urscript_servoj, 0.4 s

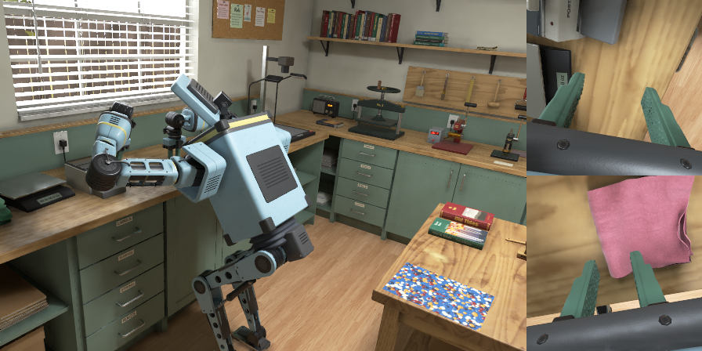R joints 133 20 -86 100 -83 95 -99, 489 -42 90, 3 0 -100, 0 -100 0, 34. L joints 145 76 -74 126 98 -102 -40, 435 353 208, 37 0 -93, -93 1 -37, 61. Torso joints 281. Base. Camera -915 1332 735, 51 -79 -34, -83 -56 7
servoj([2.3268, 0.3522, -1.5037, 1.7501, -1.4467, 1.6568, -1.7318]) # right
rq_move(176) # right
servoj([2.5241, 1.3210, -1.2904, 2.1980, 1.7103, -1.7759, -0.6906]) # left
rq_move(113) # left
set_torso([0.281])
set_base([0.000, 0.000, 0.0000])

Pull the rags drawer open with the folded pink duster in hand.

servoj([2.2643, 0.3325, -1.5450, 1.7246, -1.5220, 1.6045, -1.7441]) # right
